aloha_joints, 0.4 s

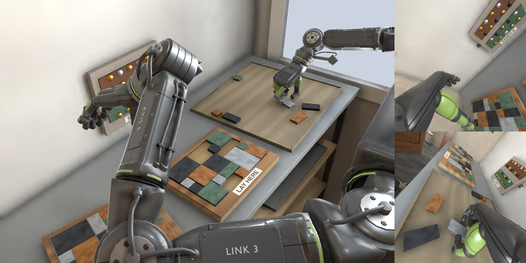R joints 69 80 -79 90 124 -64 -72, 424 -390 19, 1 4 -100, 36 93 4, 21, tips 17 21 106, 17 72 107, 7 43 74, -10 40 66, -21 39 60. L joints 95 49 -64 112 55 -104 44, 513 258 275, 14 30 -94, -99 0 -15, 96, tips 15 12 123, 21 -106 124, 4 -106 125, -13 -107 122, -28 -104 102. Torso joints 367. Base. Camera 45 570 701, 50 -60 -63, -80 -60 -5
[1.663, 0.856, -1.119, 1.947, 0.962, -1.814, 0.768, 1.00, 0.015, 0.012, 0.123, 0.021, -0.106, 0.124, 0.004, -0.106, 0.125, -0.013, -0.107, 0.122, -0.028, -0.104, 0.102, 1.197, 1.397, -1.374, 1.563, 2.171, -1.110, -1.251, 0.22, 0.017, 0.021, 0.106, 0.017, 0.072, 0.107, 0.007, 0.043, 0.074, -0.010, 0.040, 0.066, -0.021, 0.039, 0.060, 0.367, 0.000, 0.000, 0.000]

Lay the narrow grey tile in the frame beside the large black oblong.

[1.664, 0.856, -1.119, 1.946, 0.963, -1.814, 0.767, 1.00, 0.015, 0.012, 0.123, 0.021, -0.106, 0.124, 0.004, -0.106, 0.125, -0.013, -0.107, 0.122, -0.028, -0.104, 0.102, 1.202, 1.388, -1.415, 1.551, 2.177, -1.081, -1.274, 0.22, 0.016, 0.021, 0.107, 0.017, 0.072, 0.107, 0.007, 0.043, 0.074, -0.010, 0.040, 0.066, -0.021, 0.039, 0.060, 0.367, 0.000, 0.000, 0.000]
